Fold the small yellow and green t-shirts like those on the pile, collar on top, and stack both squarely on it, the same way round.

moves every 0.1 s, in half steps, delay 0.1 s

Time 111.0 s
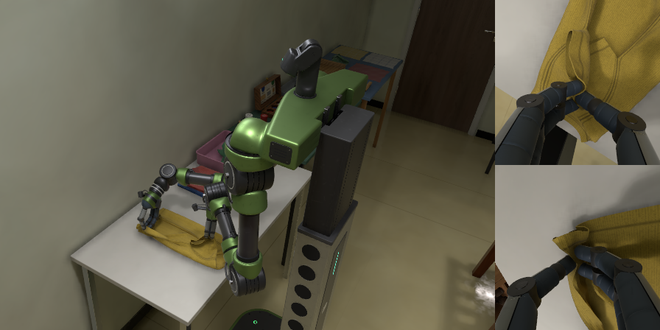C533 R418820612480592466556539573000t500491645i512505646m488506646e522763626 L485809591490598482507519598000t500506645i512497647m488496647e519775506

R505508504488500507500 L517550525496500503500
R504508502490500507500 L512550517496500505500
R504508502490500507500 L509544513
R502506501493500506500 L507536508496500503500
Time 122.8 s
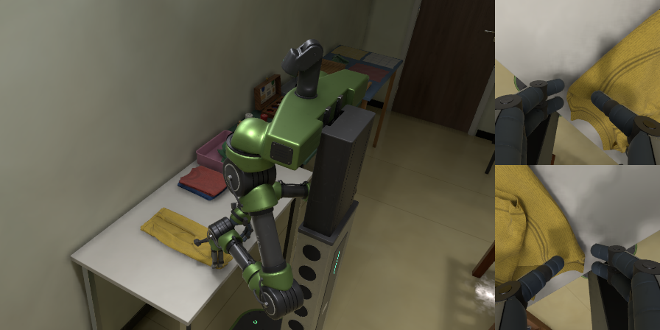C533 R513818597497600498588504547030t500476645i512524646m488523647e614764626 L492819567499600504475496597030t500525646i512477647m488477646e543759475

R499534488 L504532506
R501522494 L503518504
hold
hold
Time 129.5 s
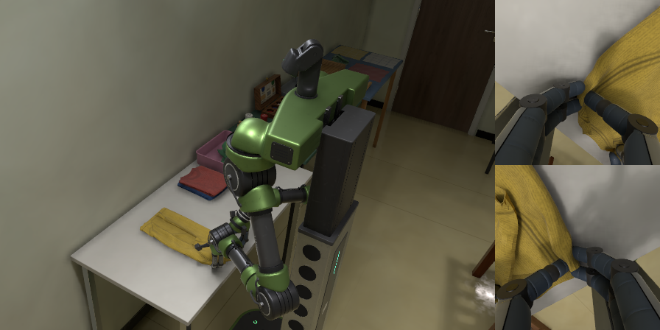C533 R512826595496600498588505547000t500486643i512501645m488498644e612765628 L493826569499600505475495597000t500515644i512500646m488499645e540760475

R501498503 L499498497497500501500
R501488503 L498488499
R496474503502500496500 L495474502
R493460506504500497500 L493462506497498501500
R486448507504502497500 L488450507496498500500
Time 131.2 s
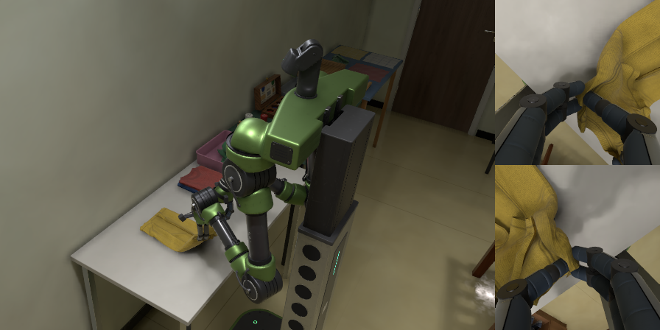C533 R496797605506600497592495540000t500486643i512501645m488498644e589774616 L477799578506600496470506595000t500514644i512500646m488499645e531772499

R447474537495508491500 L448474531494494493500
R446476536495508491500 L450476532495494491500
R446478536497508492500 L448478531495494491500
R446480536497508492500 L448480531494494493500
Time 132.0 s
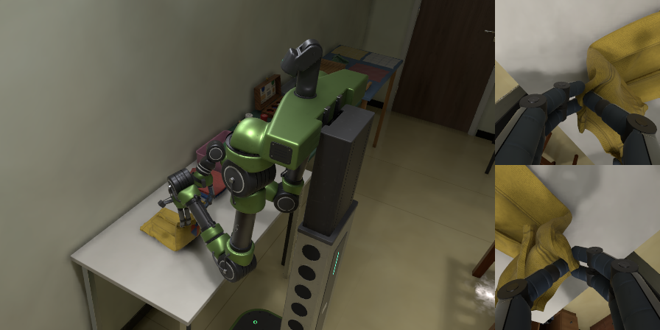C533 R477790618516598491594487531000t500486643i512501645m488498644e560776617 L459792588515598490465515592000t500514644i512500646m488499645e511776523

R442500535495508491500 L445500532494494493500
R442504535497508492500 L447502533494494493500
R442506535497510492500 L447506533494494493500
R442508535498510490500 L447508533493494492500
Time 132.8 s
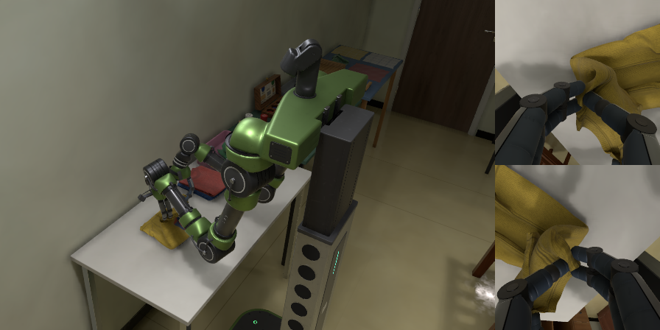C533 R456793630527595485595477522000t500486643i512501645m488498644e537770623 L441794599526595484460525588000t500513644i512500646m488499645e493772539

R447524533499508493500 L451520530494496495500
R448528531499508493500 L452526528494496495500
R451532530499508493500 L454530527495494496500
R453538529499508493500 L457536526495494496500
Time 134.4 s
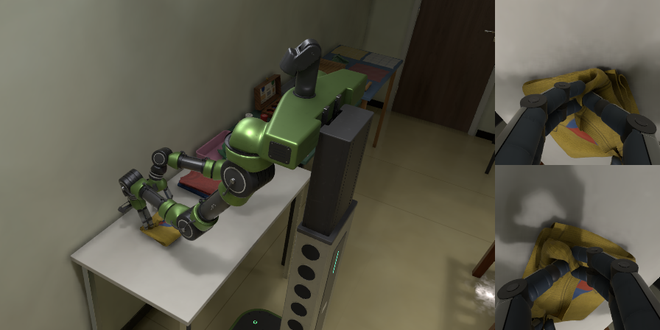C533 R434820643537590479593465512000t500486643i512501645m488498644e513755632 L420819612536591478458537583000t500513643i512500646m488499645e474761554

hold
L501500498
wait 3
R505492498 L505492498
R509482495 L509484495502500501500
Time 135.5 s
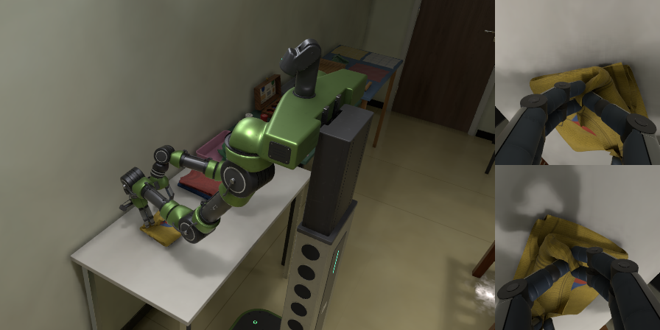C533 R436815642535591480593467513000t500486643i512501645m488498644e516758631 L422815610535591479457535583000t500513643i512501646m488499645e476762552

R537440478501494507500 L533444480505504504500
R540440477501494507500 L536444479505504504500
R542442476501494507500 L540446477505504504500
R546446473501494507500 L542448476505504504500
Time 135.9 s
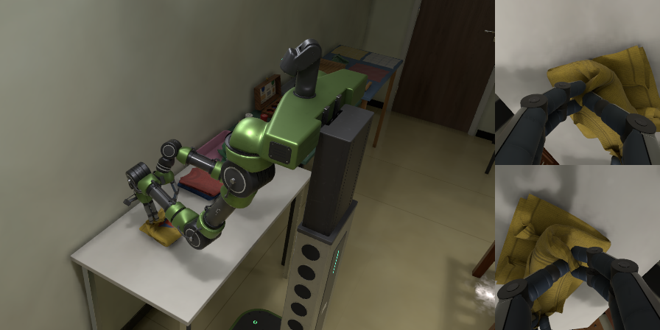C533 R442805638532593481594471516000t500486643i512501645m488498644e522762629 L427806607532593481458532585000t500513643i512501646m488499645e481766549

R548450472501492507500 L545452475506504505500
R552452469501492507500 L548456472506506505500
R554454470501492507500 L551460471506506507500
R555458468503492508500 L552460469506506507500
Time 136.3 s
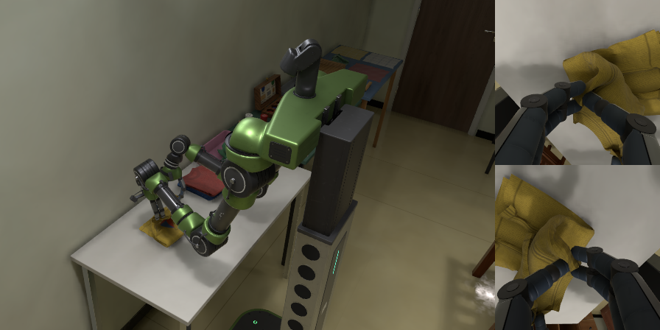C533 R450797633528595483595476520000t500486643i512501645m488498644e530767626 L435798603528595484460527587000t500513643i512501646m488499645e487769544

R557462467503490508500 L554464470506506507500
R557464467502490510500 L555466468506506507500
R558466465502492510500 L555468466506506507500
R560468466502492510500 L555470466506506507500
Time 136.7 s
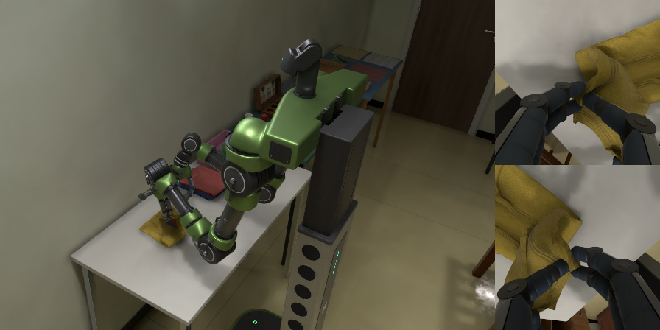C533 R459790628523596486595481524000t500486643i512501645m488498644e538770623 L443792598523596486462522590000t500513643i512501646m488499645e494772539

R561470464503492508500 L558474465506506507500
R561474464503490508500 L558476465506506507500
R558478465503492508500 L555480468506506507500
R552482469503492508500 L549484470504504506500
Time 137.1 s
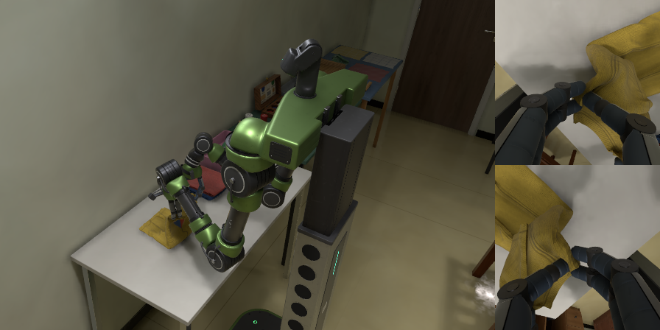C533 R469786622518598489595485529000t500486643i512501645m488498644e546773620 L453787593518598489464517592000t500513643i512501646m488499645e501775532

R542488476502494505500 L540490477505504504500
R530492483503496504500 L530492483
R518496489501498503500 L518496491
hold
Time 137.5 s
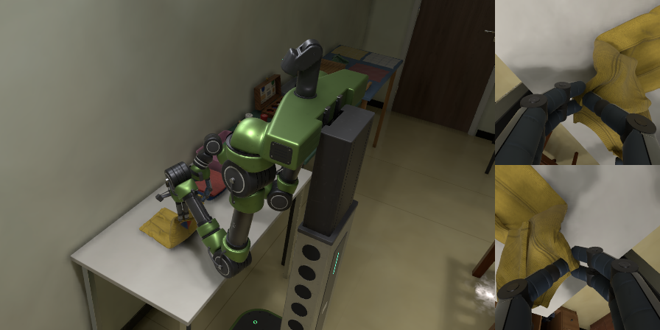C533 R475784618515598491594488532000t500486643i512501645m488498644e554775618 L459786589515598491465514593000t500513643i512501646m488499645e507776527

hold
hold
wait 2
L504498497
hold
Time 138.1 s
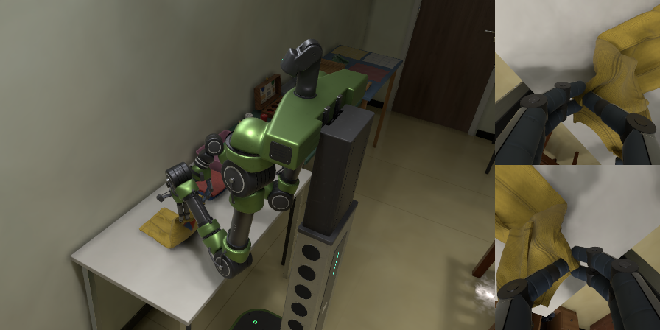C533 R476784618515598491594489532000t500486643i512501645m488498644e555775618 L459786589516598491465514593000t500513643i512501646m488499645e508776527

hold
hold
R496502503499500497500 L496500503
R490504507 L491502505498500499500
R482508514498502495500 L482506511497498496500
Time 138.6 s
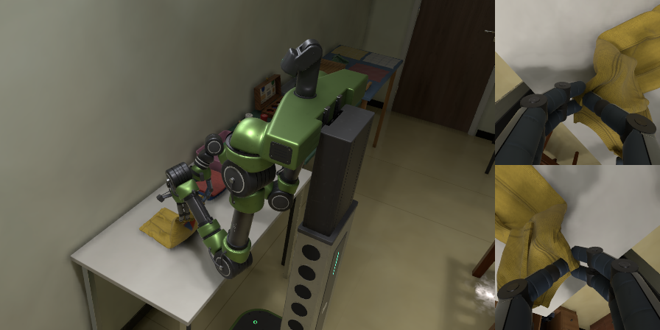C533 R476784618515598491594488532000t500486643i512501645m488498644e554775618 L459786588516598491465514593000t500513643i512501646m488499645e508776526

R475512517496504494500 L475512515496498494500
R467518520495506491500 L468516521494496493500
R463522522496506489500 L465518523493496492500
R460526525496508489500 L462522524493496492500
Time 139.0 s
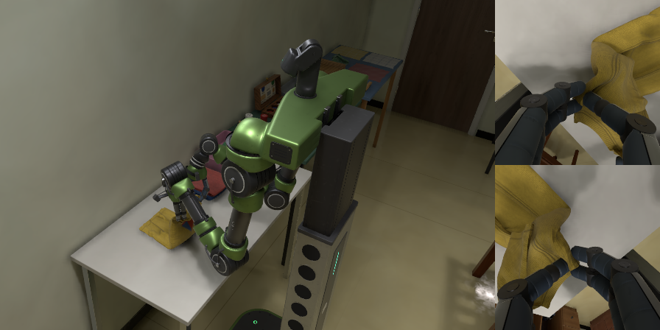C533 R472786621519598489594485530000t500486643i512501645m488498644e550774619 L455788591519598489465517592000t500513643i512501646m488499645e504775530

R461528526496508489500 L463524522493496490500
R462530524496506489500 L463526522493496490500
R462532524496506489500 L464528521493496492500
R463534522498506490500 L466530522493496492500
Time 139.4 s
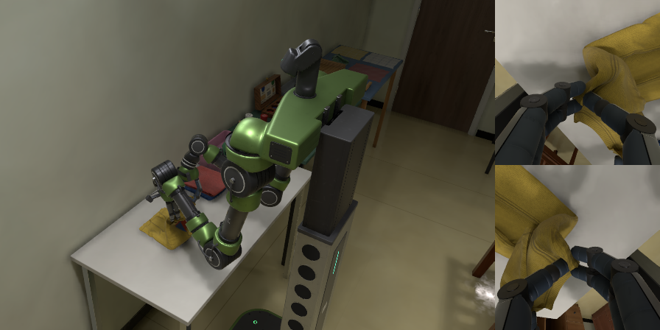C533 R465791625525596485594479527000t500486643i512501645m488498644e543772622 L449792595525596485464523590000t500513643i512501646m488499645e498774535

R466536522497506492500 L467534520494496493500
R467538520497506492500 L469536519494496493500
R469540519495506491500 L470536517494496493500
R469542519496506489500 L473538516494496493500
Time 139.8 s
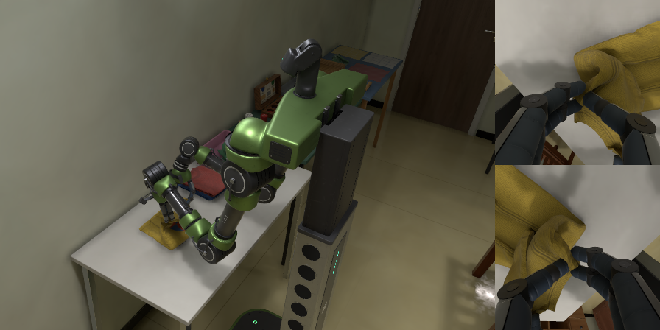C533 R458797629530594482594474524000t500486643i512501645m488498644e537770624 L443797598530594482463528588000t500513643i512501646m488499645e493772539

R472544518497504492500 L474540514494496493500
R473544516497504492500 L476544513494496493500
R475546515499504493500 L478544514494496493500
R478546514499504493500 L481546513494498493500
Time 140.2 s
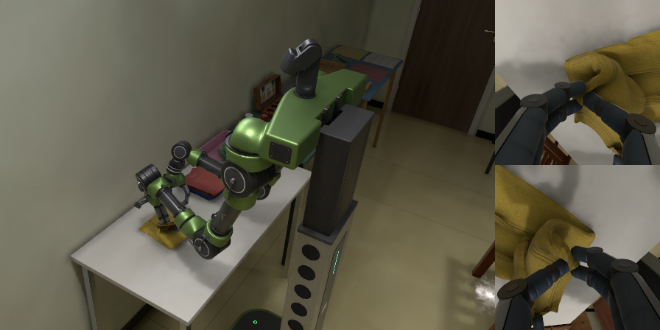C533 R453804632535591479593469522000t500486643i512501645m488498644e532768626 L438804601535592480462534586000t500513643i512501646m488499645e489770542

R479548512499504493500 L482546511495498496500
R482544511498504495500 L484544510495498496500
R485540508498504495500 L488538507497498496500
R490532507 L490530507497498496500
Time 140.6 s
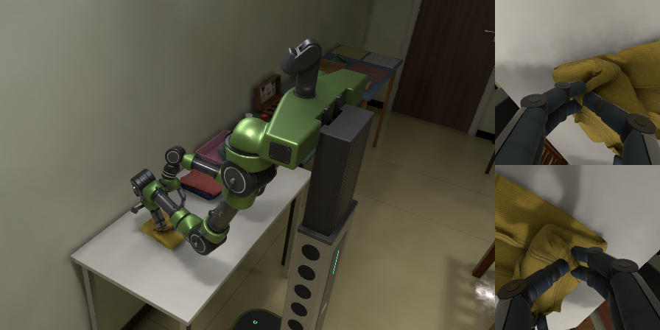C533 R449812634539589477591465521000t500486643i512501645m488498644e527765627 L435812603538589477463538585000t500513643i512501646m488499645e485768545

R493524506499502497500 L494524504
L497514501
hold
hold
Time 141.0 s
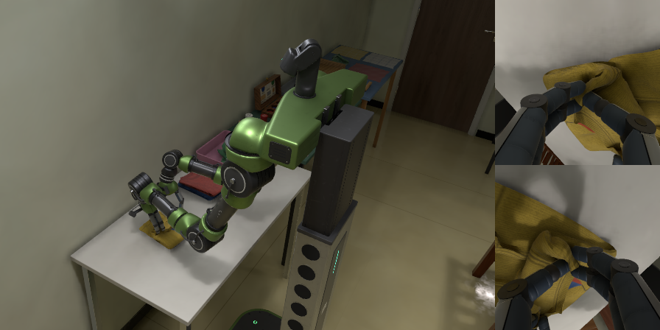C533 R448817635541588476591463520000t500486643i512501645m488498644e525764628 L433817604540588476463540584000t500513643i512501646m488499645e483767547

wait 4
Rt500516493i500488494m500491495 Lt500484493i500513492m500511494
Rt500506498i500501498m500503499 Lt500494497i500500497m500499498
Rt500496501i500515501m500517502 Lt500505501i500484500m500485501
Rt500491502i500519501m500520502 Lt500510502i500483500m500481501
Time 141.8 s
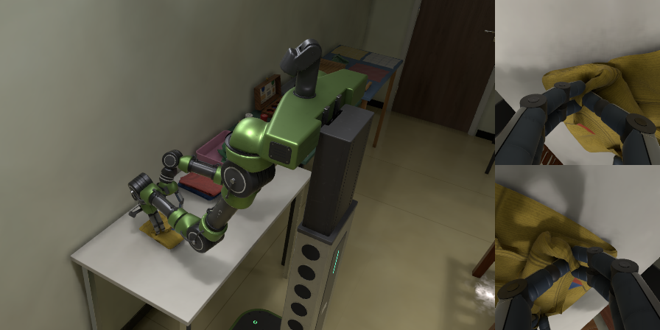C533 R448817635541588476591464520000t500487643i512502645m488499644e525764628 L433817604540589476462539584000t500512643i512500646m488499645e483767546

Rt500489503i500519501m500521502 Lt500512503i500480501m500481502
Rt500493502i500510501m500511501 Lt500507502i500488501m500490501
Rt500498501i500503501m500504501 Li500495501
Lm500500501
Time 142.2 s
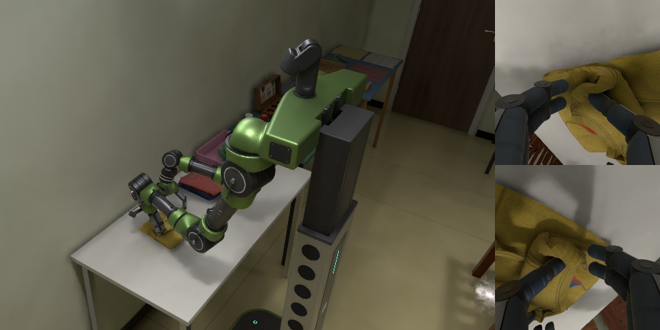C533 R448817635541588476591463520026t500478645i512522646m488521646e525764628 L433817604540589476462539584025t500522645i512480646m488479646e483767546

Ri500499500 Lm500501500
Lm500501500
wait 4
Lt500499500
Rt500496500i500504500m500504500 Lt500504500i500496500m500496500
R503496499501498503500 L503494499501500503500t500505500
R505490498503496508500 L504490497506502507500t500505500
R508484497505494513500 L504484495510506511500t500503500
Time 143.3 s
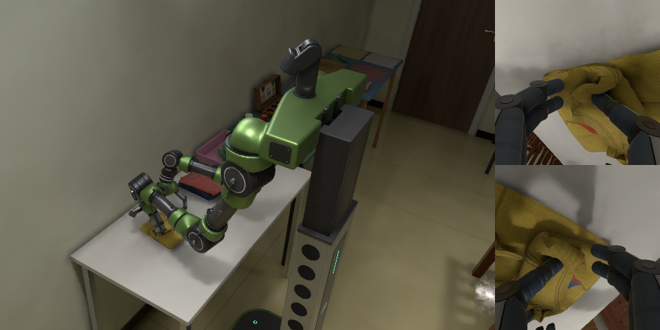C533 R448817635540589477591464520032t500475646i512524647m488524647e525764628 L433817604539589477462539584032t500526646i512476647m488476647e484768546

R511480496507492519500 L507480494513510515500
R511476494509488524500 L510476493517512517500t500499500
R514476493510486527500 L511476492518516519500
R517480492510484527500 L513482491518518519500
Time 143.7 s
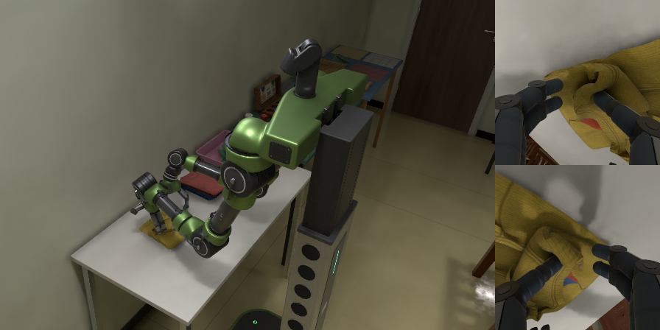C533 R449814635531594482594474524034t500474646i512525647m488525647e530767627 L434814603530594482464529589035t500527646i512475647m488475647e488770543

R518488491509482524500 L513488491518520519500
R520494490507480523500 L517492492518524517500
R521498488508480521500 L518496491517526517500
R524498487506478520500 L520498490515526516500
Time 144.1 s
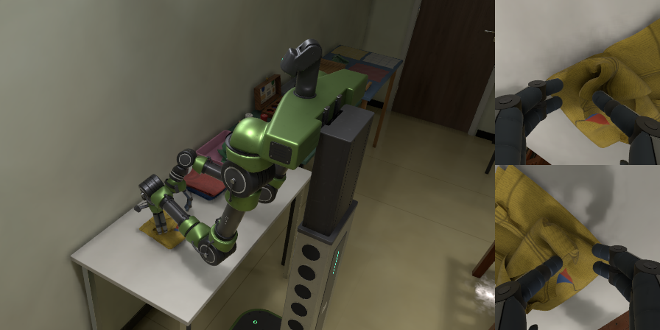C533 R451812633518598490594486532034t500474646i512525647m488525647e539771624 L436812602518598489473516595034t500526645i512475647m488475647e494773537

R525498485507478519500 L523500489513528515500
R526500486507476519500 L526500488514528513500
R528502482506476516500 L526500488512530512500
R530502483505476513500 L528502487510530511500
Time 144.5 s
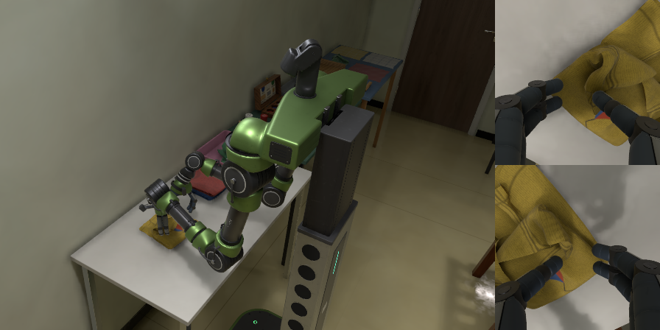C533 R455812631508600495590495544034t500474646i512525647m488525647e547773621 L439812600508600495488506599034t500526645i512475647m488475647e500775532

R528502482506476511500 L527502489508530511500
R527502484505478509500 L527502489506530507500
R525502483504480506500 L525502489504526506500
R521500488502484505500 L519502491503522504500
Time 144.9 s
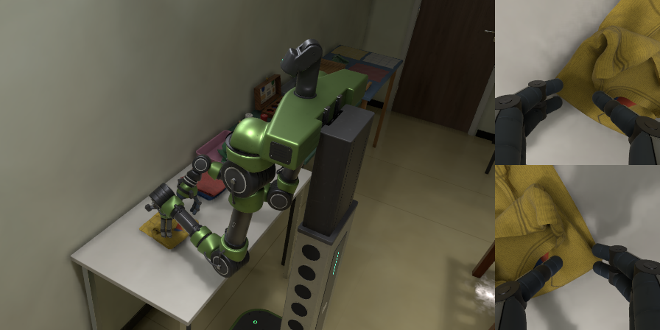C533 R459813629502600499583499556034t500474646i512525647m488525647e554775619 L443812599502600498506501600034t500526645i512475647m488475647e505776528

R516502490501488503500 L514502493503516504500
hold
L505500498
hold
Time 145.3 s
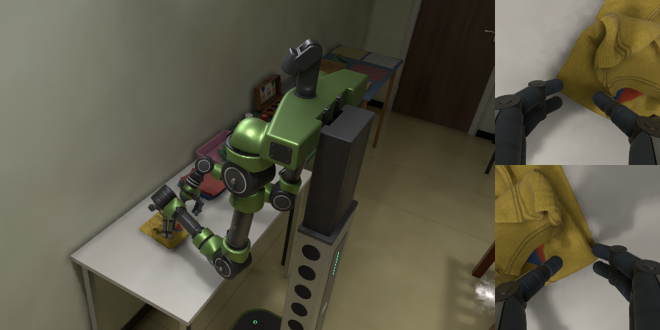C533 R461813627500600500579500561034t500474646i512525647m488525647e557775619 L445813598500600500514500599034t500526645i512475647m488475647e507776526

hold
R504502497 L504500500
R505504494 L510504498500502500500
R507508490500498500500 L517508497
R508512488499496502500 L521512497500504500500
